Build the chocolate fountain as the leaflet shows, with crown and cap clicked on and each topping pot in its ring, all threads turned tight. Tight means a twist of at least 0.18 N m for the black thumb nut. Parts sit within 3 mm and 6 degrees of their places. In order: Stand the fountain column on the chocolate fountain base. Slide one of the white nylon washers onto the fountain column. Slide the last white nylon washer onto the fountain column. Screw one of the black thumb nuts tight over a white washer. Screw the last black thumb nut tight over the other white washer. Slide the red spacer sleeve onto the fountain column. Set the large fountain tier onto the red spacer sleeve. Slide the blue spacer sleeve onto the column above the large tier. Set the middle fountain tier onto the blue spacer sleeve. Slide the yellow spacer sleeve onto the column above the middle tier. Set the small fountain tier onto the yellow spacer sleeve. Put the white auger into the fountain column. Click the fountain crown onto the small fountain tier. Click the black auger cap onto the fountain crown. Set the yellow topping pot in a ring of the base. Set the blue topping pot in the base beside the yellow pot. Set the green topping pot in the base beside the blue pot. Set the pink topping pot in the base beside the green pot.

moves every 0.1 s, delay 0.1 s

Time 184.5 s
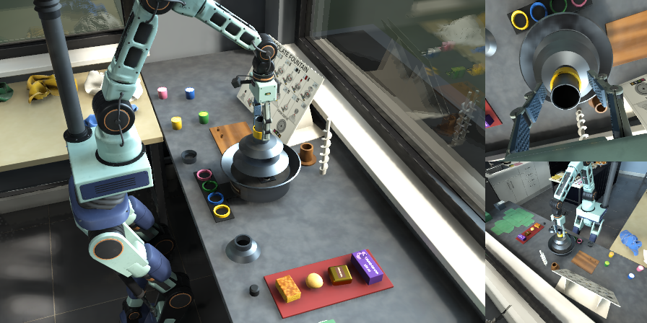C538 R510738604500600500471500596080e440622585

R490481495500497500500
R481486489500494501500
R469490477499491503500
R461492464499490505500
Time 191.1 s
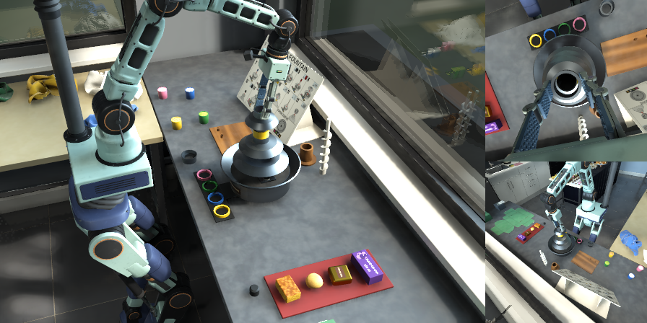C538 R511720605480598494471500596052e445624588

hold
hold
R499500499
R499501499
R500503499
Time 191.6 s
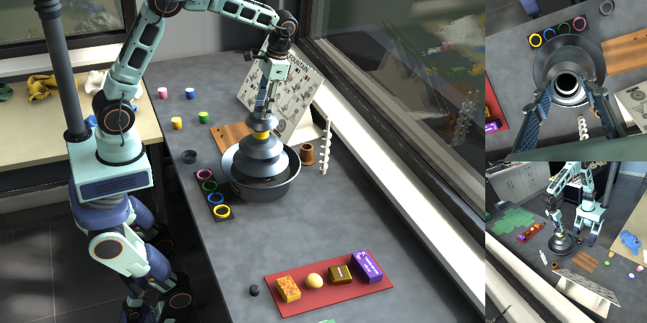C538 R511721604480598494471500596052e445624588

R500504499
R500505500
R500505500
R500505500
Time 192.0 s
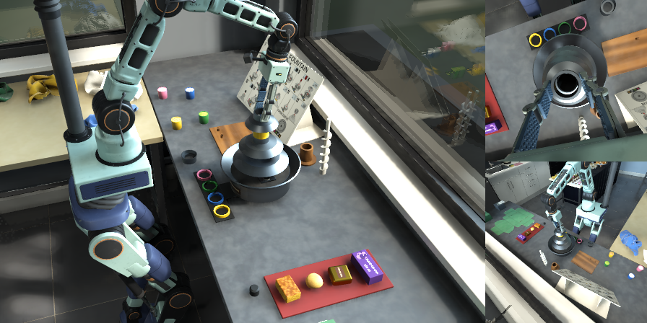C538 R511723604480598494471500596052e445625588

R500504500
R500502500
hold
hold
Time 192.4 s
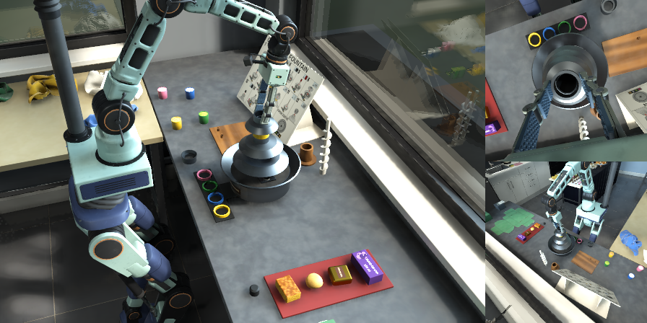C538 R511724604480598494471500596052e446625588

R499509500
R499517500
R500519500
R500514500
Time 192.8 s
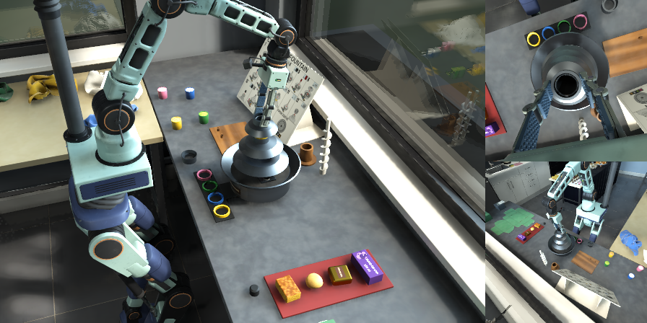C538 R510728604480598494471500596052e447626588

R500508500
hold
hold
R500500500500500500515
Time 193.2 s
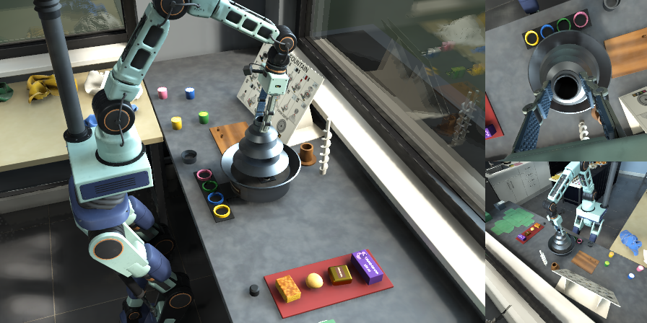C538 R511732604480598494471500596052e448627589

hold
hold
hold
R500498500
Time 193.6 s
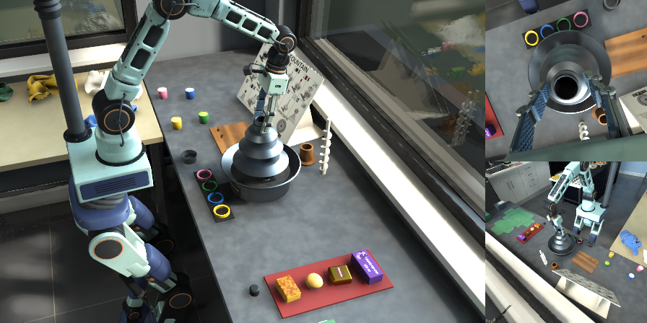C538 R511732604480598494471500596067e448627589

R502489501
R506480502
R512476503500500499500
R519478505501500497500
